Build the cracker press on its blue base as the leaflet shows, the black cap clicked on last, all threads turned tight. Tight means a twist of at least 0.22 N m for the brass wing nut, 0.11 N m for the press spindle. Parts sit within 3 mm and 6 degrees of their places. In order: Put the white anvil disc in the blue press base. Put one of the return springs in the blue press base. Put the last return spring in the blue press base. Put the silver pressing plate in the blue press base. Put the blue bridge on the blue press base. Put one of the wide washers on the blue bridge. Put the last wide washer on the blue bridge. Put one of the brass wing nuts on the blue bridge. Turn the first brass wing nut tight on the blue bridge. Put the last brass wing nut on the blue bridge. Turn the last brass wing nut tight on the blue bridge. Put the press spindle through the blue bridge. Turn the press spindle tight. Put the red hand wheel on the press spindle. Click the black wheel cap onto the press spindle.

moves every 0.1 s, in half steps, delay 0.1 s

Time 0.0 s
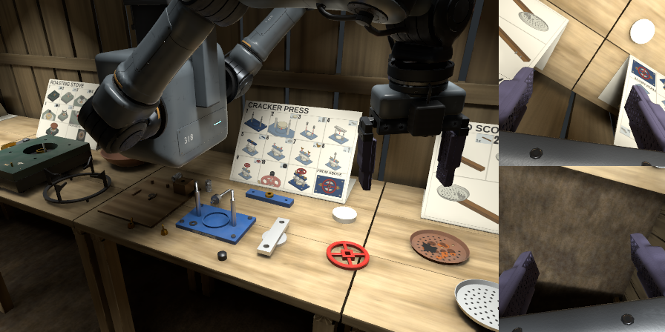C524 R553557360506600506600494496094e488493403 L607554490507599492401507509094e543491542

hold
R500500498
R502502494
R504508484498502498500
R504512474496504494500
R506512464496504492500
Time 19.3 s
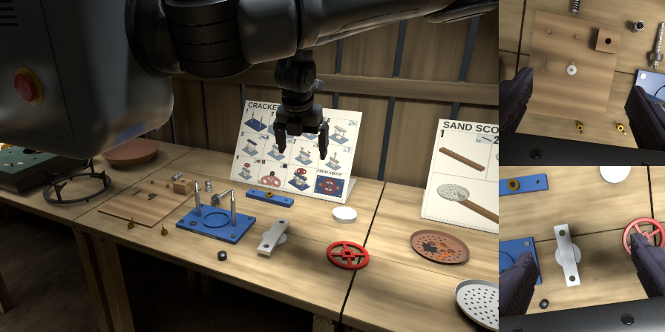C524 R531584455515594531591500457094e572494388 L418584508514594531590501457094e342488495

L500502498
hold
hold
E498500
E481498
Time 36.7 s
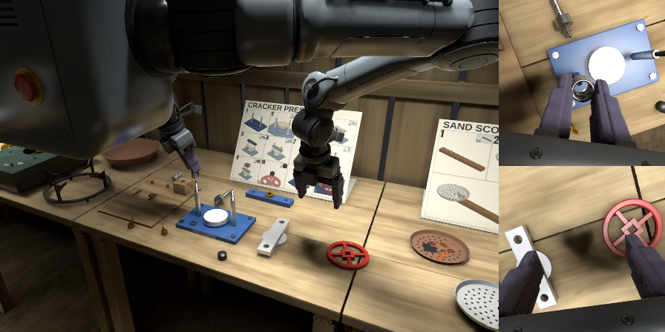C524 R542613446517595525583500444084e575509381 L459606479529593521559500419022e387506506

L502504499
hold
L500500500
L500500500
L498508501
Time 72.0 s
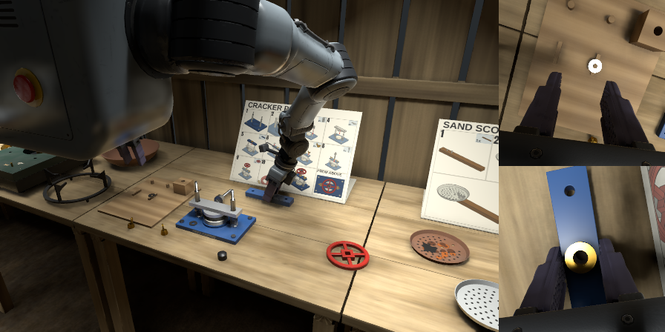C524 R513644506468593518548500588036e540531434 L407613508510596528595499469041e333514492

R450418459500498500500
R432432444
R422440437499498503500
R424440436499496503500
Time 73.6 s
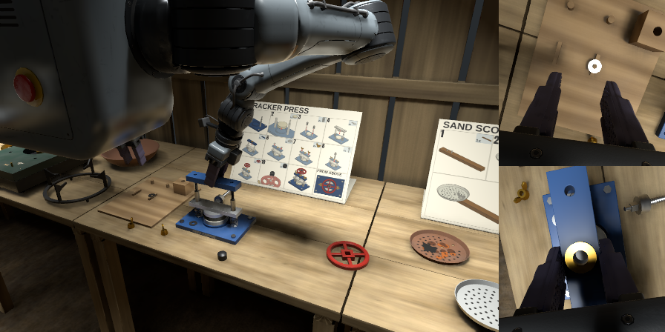C524 R472612472467593516544500590036e553514427 L407612508510596528595499469041e333514492

R501498502
R501502502500498500500
R500506500
R500508500
R500508500
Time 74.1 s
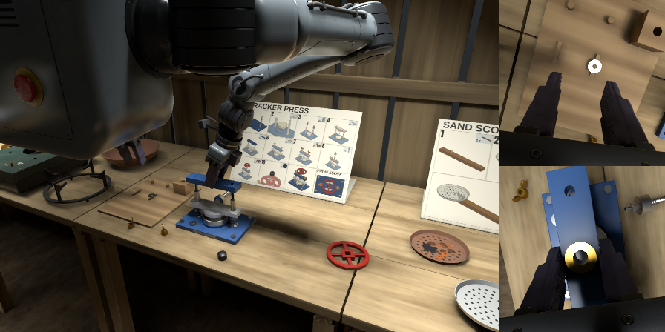C524 R472614472467593516543500590036e552514427 L407612508510596528595499469041e333514492

R501508502
R501508502
R500508500
R500506500
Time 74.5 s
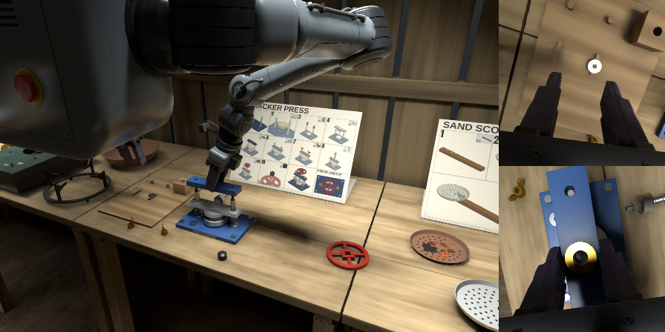C524 R472616473467593516544500590036e552516427 L407612508510596528595499469041e333514492

R500506500
R502508499
R502508499
R501508502
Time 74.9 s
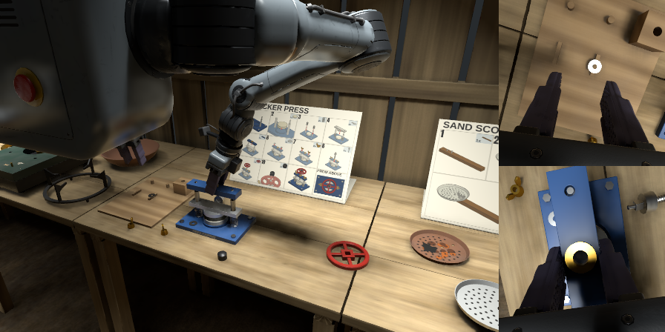C524 R472619472467593516544500590036e551517428 L407612508510596528595499469041e333514492

R501506502
R500506500
R500506500
R500504500
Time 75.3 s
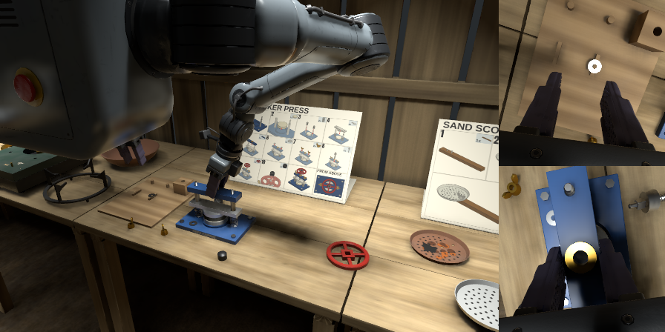C524 R472621472467593516544500590036e551519428 L407613508510596528595499469041e333514492

hold
hold
R500496500
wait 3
R500500500500500500514
hold
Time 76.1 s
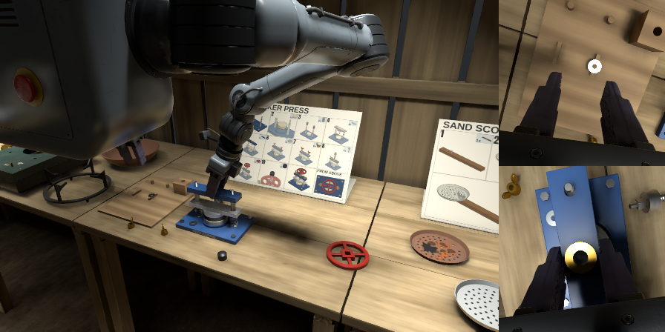C524 R472621472467593516544500590036e551519428 L407613508510596528595499469041e333514492

R500500500
hold
hold
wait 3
R500488500 L513506490502504499490
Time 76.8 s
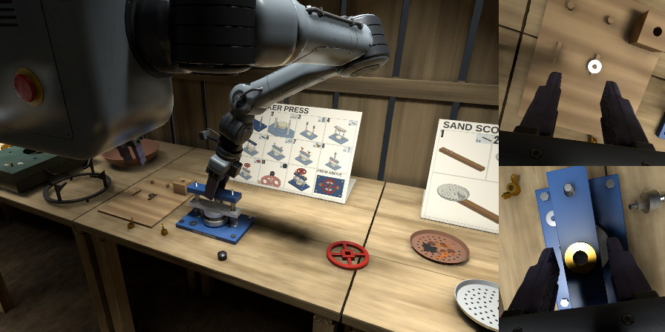C524 R472621472467593516544500590050e551519428 L407613508510596528595499469041e333514492

R502470499500502500500 L528514476503510496500
R515448495497510499500 L550526457506518495500
R532436489493520499500 L569536439509524491500
R556462478488536497500 L583544428510528489500
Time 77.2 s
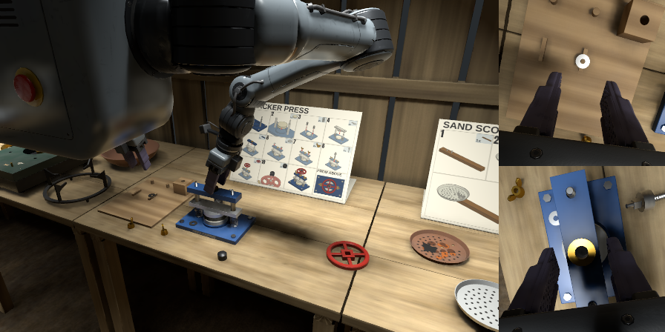C524 R473615472467593517547501588050e553516426 L413616503514595529592499461040e337518494

R574498470484552494500 L587546426511530490500e563552517
R583518465483560492500 L588544423513530490500e570552513
R586522466486560493500 L589544425515528489500e570554509
R586526466489560494500 L586544424515528491500e579552507
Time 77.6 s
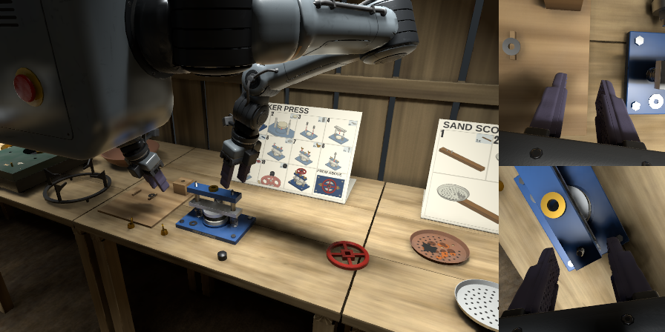C524 R489611466477596516575507565050e560512417 L433626487528590533581496442031e351529498

R588526466490560493500 L583542428515528491500e590544504
R586524466492560493500 L568534442514522491500
R584524467495560494500 L549524457510516493500
R585524469497560493500e520502453 L532514474506510495500
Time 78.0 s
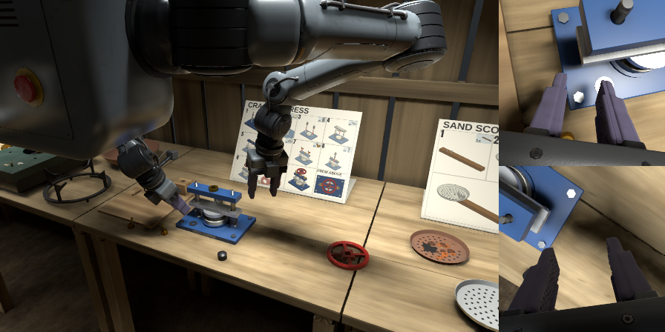C524 R508617459490598517597506524050e567514406 L450635471540584536568499427031e369539499

R586524466497562493500 L520508486505506497500
R585524469499562494500
R586526466502560495500 L502500499
R586524466504560494500
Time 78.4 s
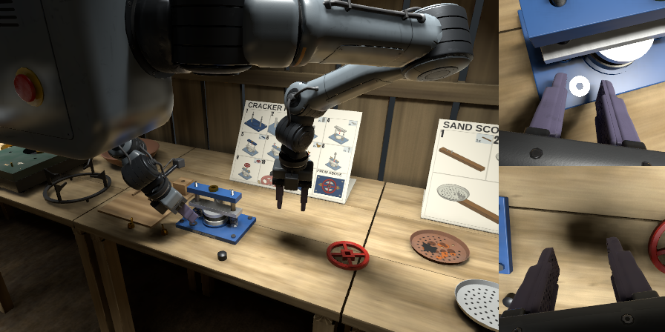C524 R527622452503599517597502476050e571516395 L455637468543582537564501423031e378540499

R586526466506560493500
R579540470508556494500e504510465
R569554472506550495500e503516474
R542556485505530496500e498524492
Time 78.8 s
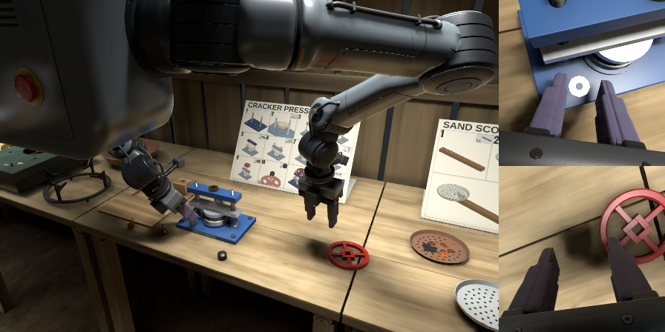C524 R546629444515597517576500435050e573518384 L455637468543582537564501423031e378540499

R513552494
R500536500
R500520500500500500500
R501508502
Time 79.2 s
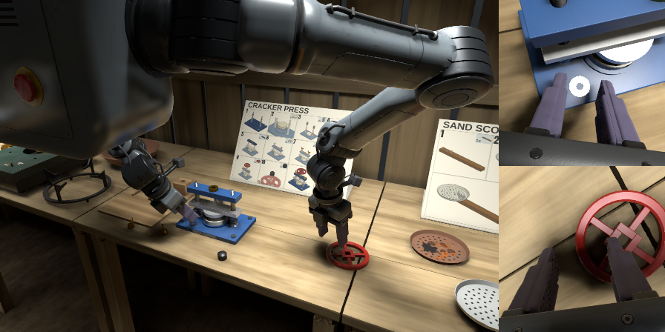C524 R551640442519597516567500426050e572523384 L455637468543582537564501423031e378540499

hold
R500500500
hold
L500502500
L504508503499500498500
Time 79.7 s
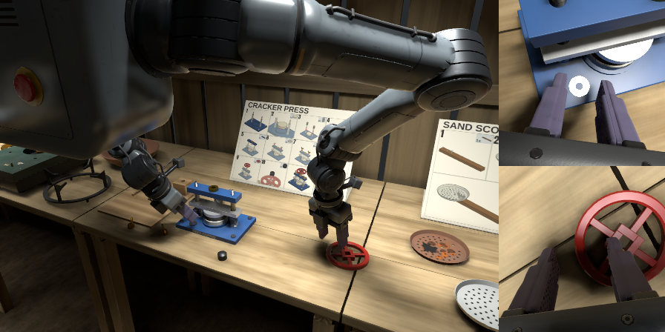C524 R552641442518597517567500426050e572524384 L455637468543582537564501423031e378540499

L508514507
L511518510
L511520508e497516493
L507516506e489520492
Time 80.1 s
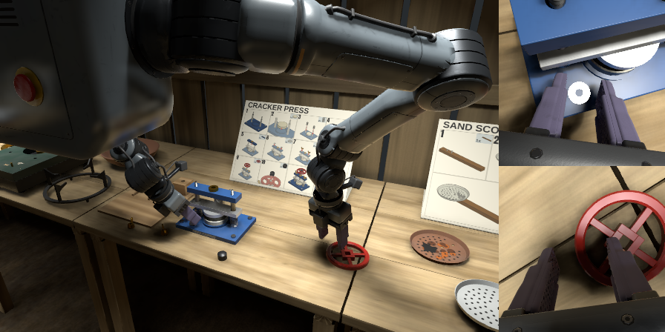C524 R552641442519597517567500426050e572524384 L457641469544582537564500423031e379541498

L504512503e490514493
L502506504e494506496
hold
hold
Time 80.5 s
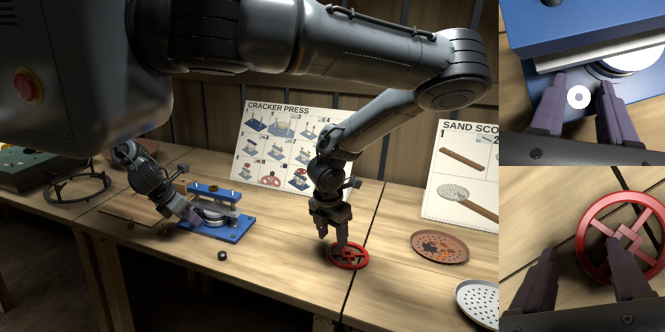C524 R552641442518597517567500426050e572524384 L458642470544582537564500423031e378544497

hold
L501502502500500500469
hold
hold
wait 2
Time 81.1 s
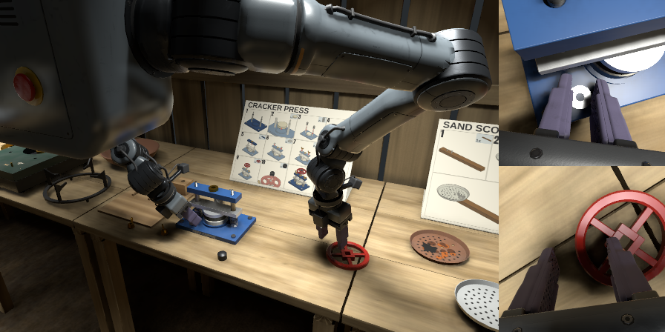C524 R552641442518597517567500426050e572524384 L457642470544582537564500423021e377544497

L502502499
hold
hold
L499490498
L496472497
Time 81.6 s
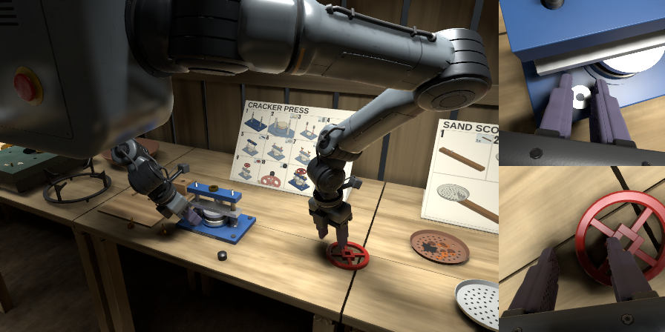C524 R552641442518597517567500426050e572524384 L458642470544582537564500423021e377544497

L494444496
L492422493
L489412492
L491412491
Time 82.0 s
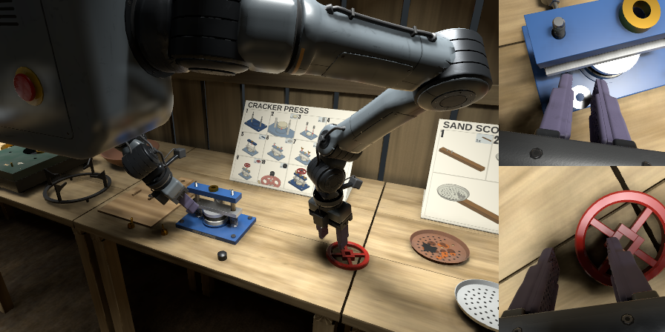C524 R552641442518597517567500426050e572524384 L456628469544582537564500423021e371541498

L501422513500502500500
L515436542500506500500e480504496
L521460554500508500500e497480508
L523486549500506500500
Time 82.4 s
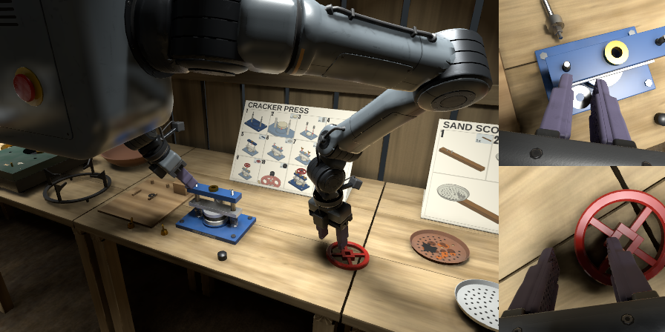C524 R552641442518597517567500426050e572524384 L458612474546582535561499421021e361544495

L518500534500504500500
L512502521500504500500
L505502511
hold
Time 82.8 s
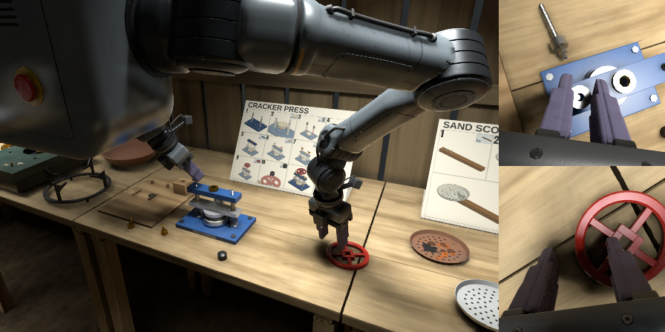C524 R552641442519597517567500426050e572524384 L461612480547582533559500419021e361541497

hold
hold
L499502498
L499506498
L499508498
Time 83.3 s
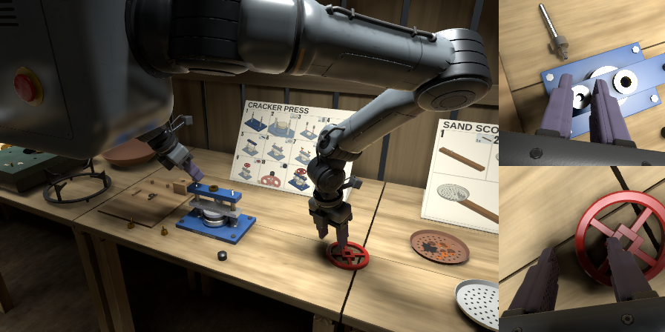C524 R552641442518597517567500426050e572524384 L461612480547582533559500419021e361540497

L500510500
L500510500
L500510500
L502496499
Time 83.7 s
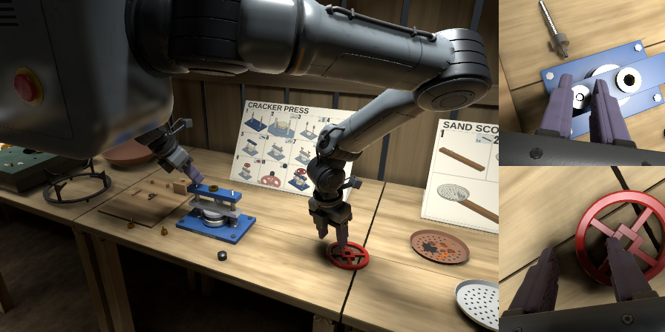C524 R552641442518597517567500426050e572524384 L460614480547582533559500419021e360541496

hold
hold
hold
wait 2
L500502500502500499500
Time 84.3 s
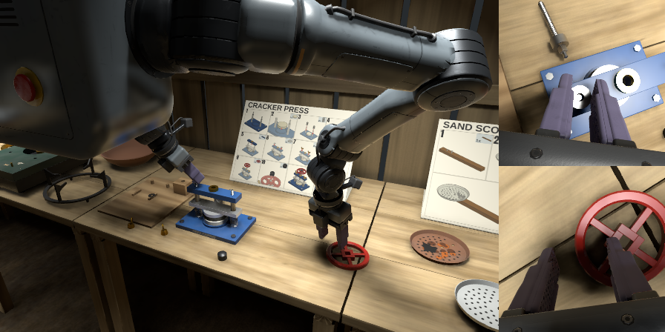C524 R552641442518597517567500426050e572524384 L461614480547582533559500419021e360541496

L498504501
hold
L499502498
L501500497
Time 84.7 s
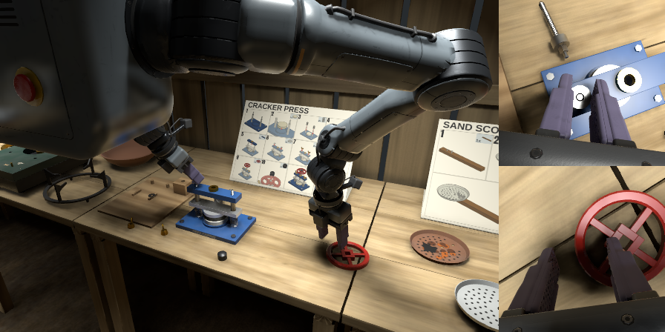C524 R552641442518597517567500426050e572524384 L460614480547582534559500419021e360541496

hold
L504500498
hold
L503498501500500500500
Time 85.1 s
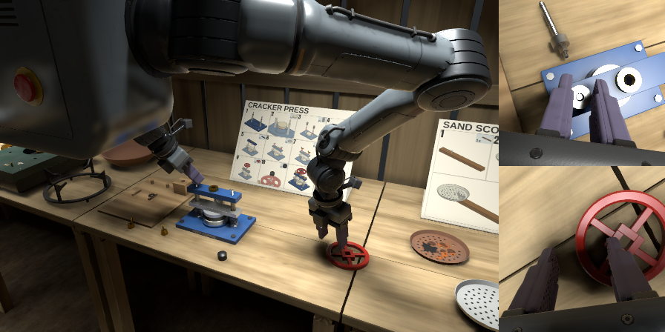C524 R552641442518597517567500426050e572524384 L460614480547582534559501419021e360541496

hold
hold
L501500502
L500500500
hold
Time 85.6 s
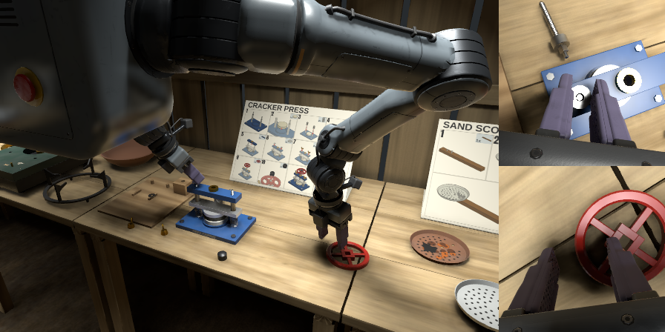C524 R552641442518597517567500426050e572524384 L460614480546582534559501419021e360541496

hold
L502502499
L502506499
L502508499
L502510499498500501500
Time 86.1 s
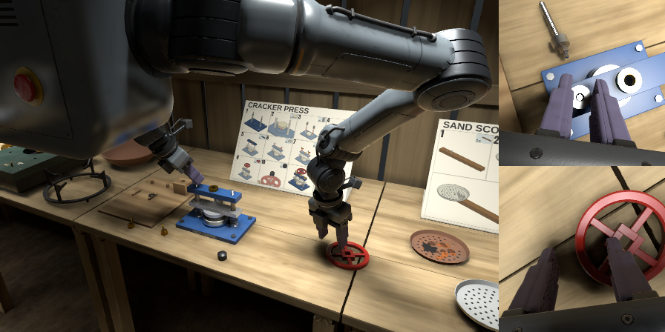C524 R552641442518597517567500426050e572524384 L460615480546582534559501419021e360542496

L502510499
L500500500500500500500
hold
hold
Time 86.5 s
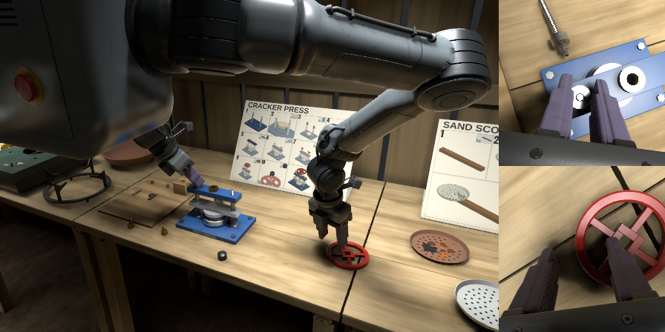C524 R552641442518597517567500426050e572524384 L460616480546582534559501419021e360542496

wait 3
L502500499
L502502499499500498500
L504502500
L504502500
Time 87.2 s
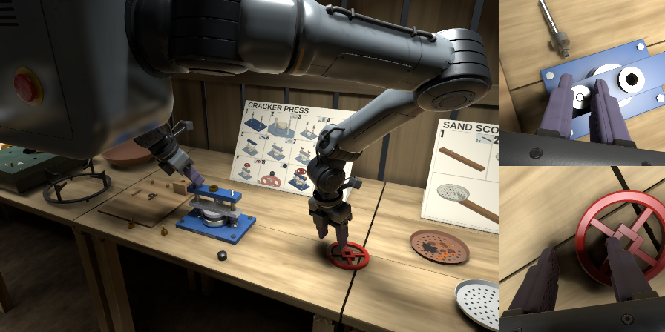C524 R552641442518597517567500426050e572524384 L460616480546582534559500419021e360542496

L503500501
hold
L500500500
hold
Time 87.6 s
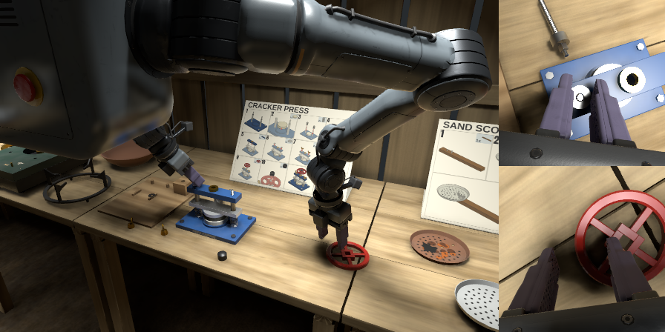C524 R552641442518597517567500426050e572524384 L461616480546582534559500419021e360542496

L499500498
L501500497
L501500497
L503500496
hold
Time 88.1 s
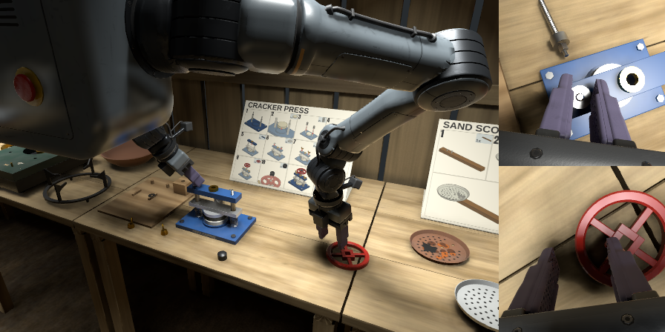C524 R552641442518597517567500426050e572524384 L460616480547582534559500419021e360542496

L504500498497502499500
L502500499
hold
hold
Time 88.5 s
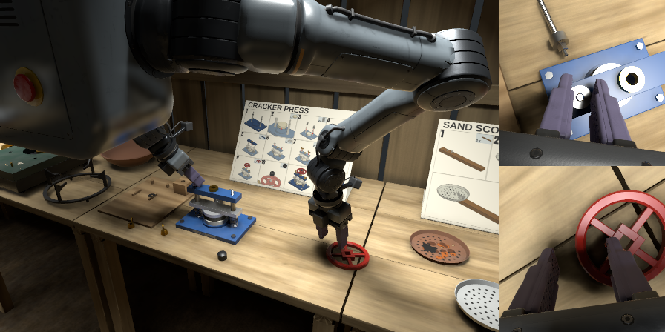C524 R552641442518597517567500426050e572524384 L460616480547582533558499419021e360542496

hold
L502502499500500500500
L502504499
L502506499
hold
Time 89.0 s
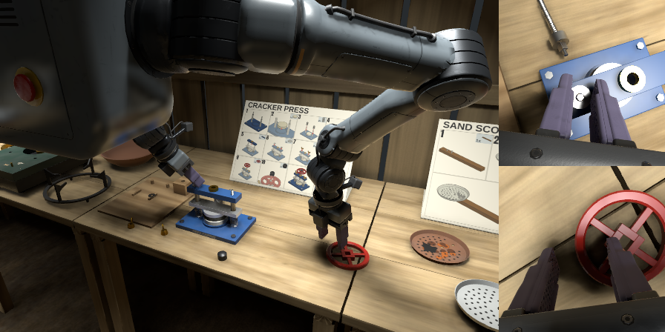C524 R552641442518597517567500426050e572524384 L460617480547582533558500419021e360542496

L502502499502498499500
hold
hold
L502502499498500501513
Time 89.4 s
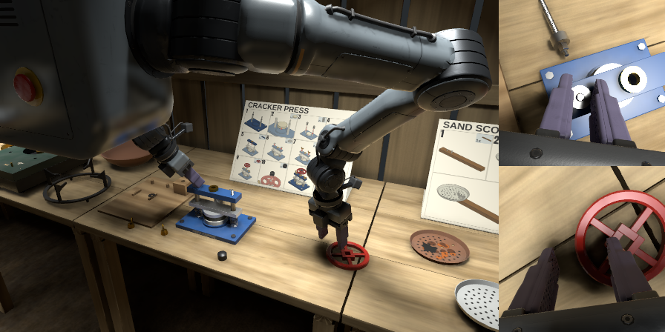C524 R552641442518597517567500426050e572524384 L460617480546582534559500419021e360542496

hold
hold
hold
hold
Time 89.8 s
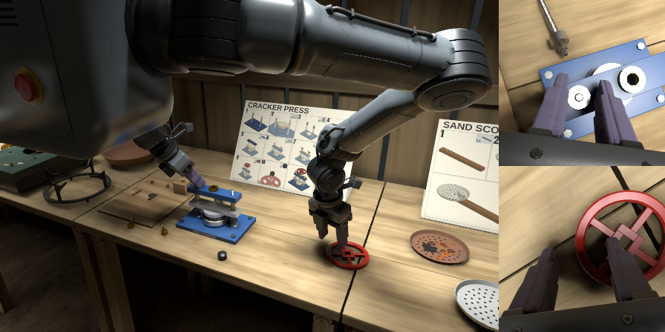C524 R552641442518597517567500426050e572524384 L461617480546582534559500419034e360542496

hold
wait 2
L498488501500500500512
L496472502
L485462511496496502500
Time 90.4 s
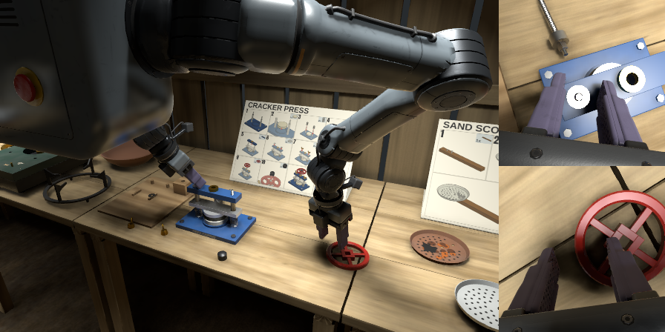C524 R552641442518597516567500426050e572524384 L461616480546582534559500419034e360542496

L465464525494488505500
L443498542490480507500
L425538553485474509500
L417558554485472511500
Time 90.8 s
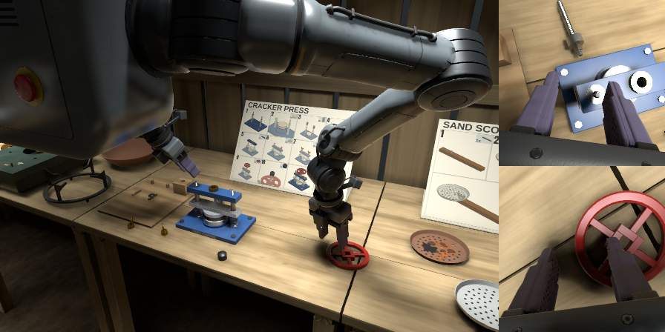C524 R552641442519597517567500426050e572524384 L453611485541585533565498424046e356539496

L420558555487472510500
L420560555487472510500
L420558555489472510500e465490487
L423556552492474511500
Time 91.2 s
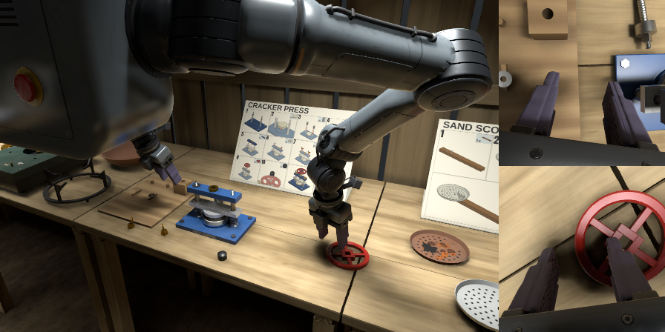C524 R552641442518597517567500426050e572524384 L435624498527591531581496441046e344538492

L430550548492476511500
L444540537493480508500
L462526527496486506500
L476516516499492503500
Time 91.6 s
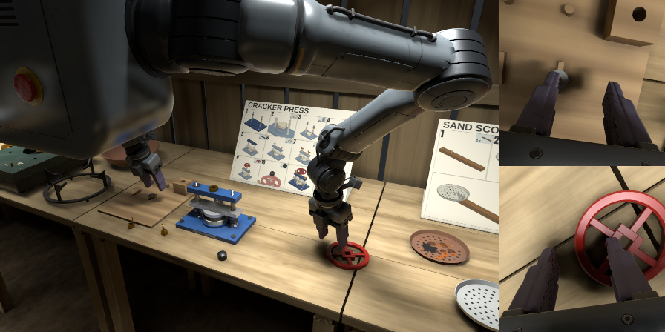C524 R552641442518597517567500426050e572524384 L420635508515595529590499457046e340537490

L486510509501494502500
L493506503
hold
hold
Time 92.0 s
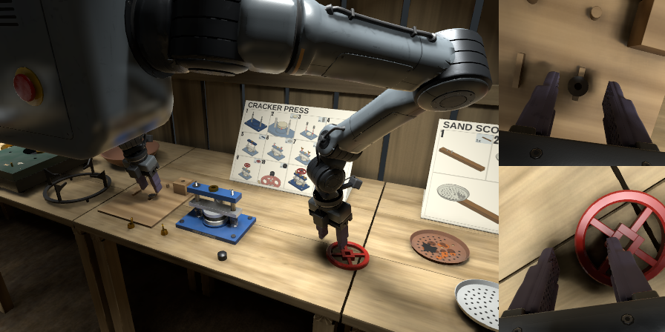C524 R552641442518597517567500426050e572524384 L416637510512595529592500461046e339538489

L500506504497500499490
L499514507
L500520509
L501524506
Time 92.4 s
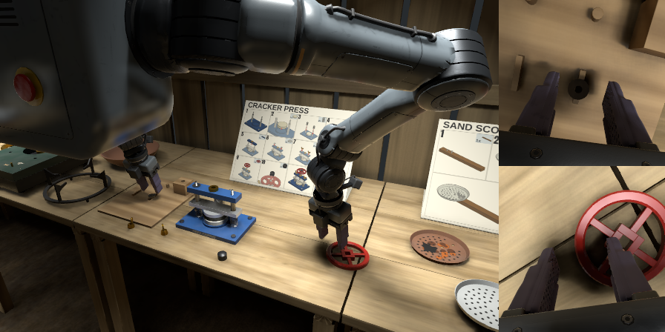C524 R552641442518597517567500426050e572524384 L416639511512595528592500462043e339538489

L503518505
L502510504
hold
hold
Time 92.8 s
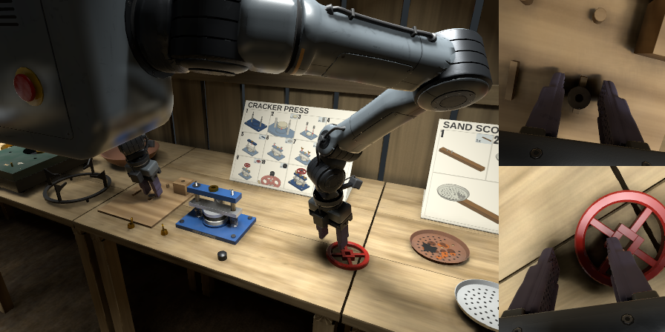C524 R552641442518597517567500426050e572524384 L416643512512595528592500461036e341540489

L500500500
hold
L500500500500500500464
hold
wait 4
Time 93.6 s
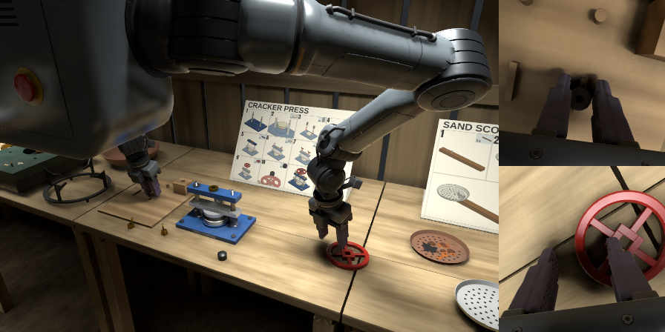C524 R552641442518597517567500426050e572524384 L416643512512595528592500461022e341540489

hold
hold
L500486500
L500466500
L499436503
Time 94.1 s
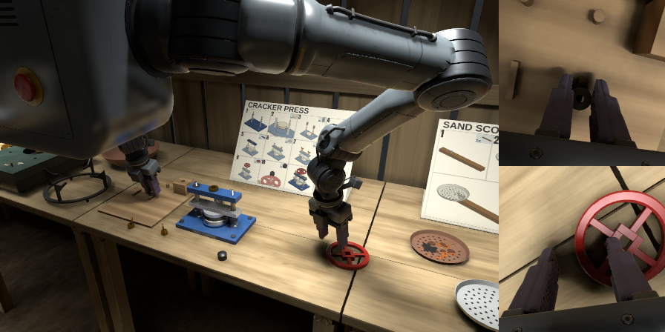C524 R552641442518597516567500426050e572524384 L416641512512595528592499461021e340539489

L502410499
L512396492498504501500
L525398484499508503500e516460524
L555424466497516504500
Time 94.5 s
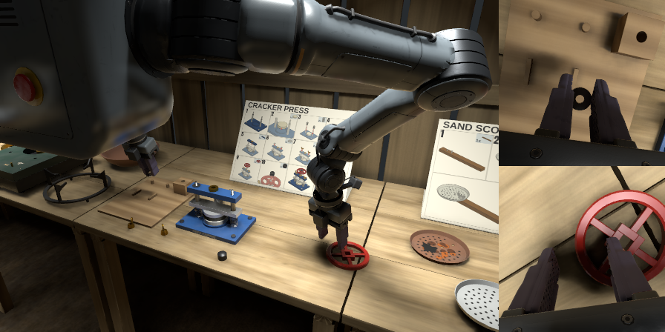C524 R552641442518597517567500426050e572524384 L418621511513595528591499459021e337532491

L582454448497526504500
L599476438498530501500e596496539
L603486436498530501500e610478541
L598490436498532501500e609480531
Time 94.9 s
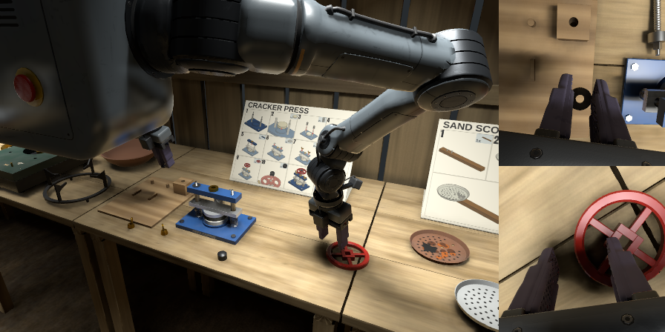C524 R552642442519597516567500426050e572524384 L436611500517596524582500443021e352529498

L598492436498532501500e608480522
L598492436500532500500e612478514
L600490435500530500500e608488505
L600490435499530498500e601498495
